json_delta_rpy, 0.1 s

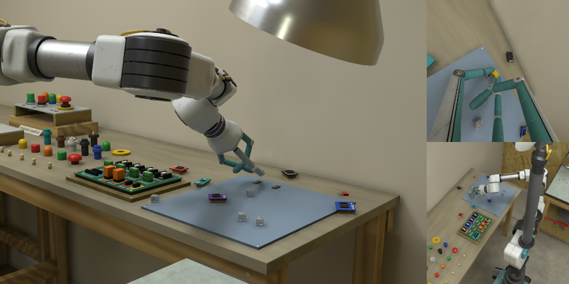R 656 -393 42, 79 -1 -62, 30 -87 39, 37, tips 0 -16 200, -38 -22 123, -13 8 201. Base. Camera -448 -1244 418, 72 66 -22, 67 -74 2

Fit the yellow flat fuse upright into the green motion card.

{"arm": {"position": {"x": -0.1, "y": -0.1, "z": -0.4}, "rotation": {"roll": 2.7, "pitch": 1.5, "yaw": -1.3}, "grip": 0.13}}
